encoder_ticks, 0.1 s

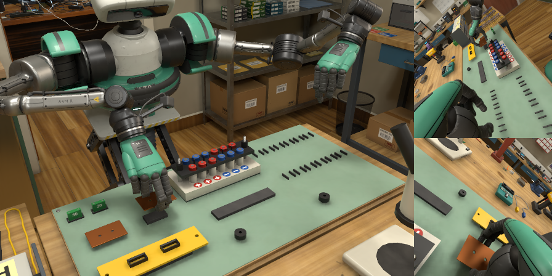R joints 107 55 -91 116 62 -74 65, 540 -149 944, 0 1 -100, 100 3 0, 45, tips 15 15 125, 24 75 126, 7 76 125, -10 40 59, -21 39 54. L joints 85 55 -38 74 103 -107 -54, 529 334 1064, 0 1 -100, -20 98 1, 11, tips 15 -29 124, 16 -65 126, 6 -43 74, -10 -40 66, -22 -39 60. Torso joints 195. Base. Camera 1207 -392 1475, -76 43 -49, 50 87 -3
3262,2672,1008,3373,2754,1210,2783,45,15,15,125,24,75,126,7,76,125,-10,40,59,-21,39,54,3017,2674,1621,2895,3223,834,1431,11,15,-29,124,16,-65,126,6,-43,74,-10,-40,66,-22,-39,60,195,0,0,2048

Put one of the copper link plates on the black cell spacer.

3314,2612,1028,3364,2805,1150,2811,30,16,30,123,23,67,124,6,68,123,-10,40,58,-21,40,52,3016,2674,1621,2895,3223,834,1430,11,15,-29,124,15,-65,126,6,-43,74,-10,-40,66,-21,-39,59,196,0,0,2048
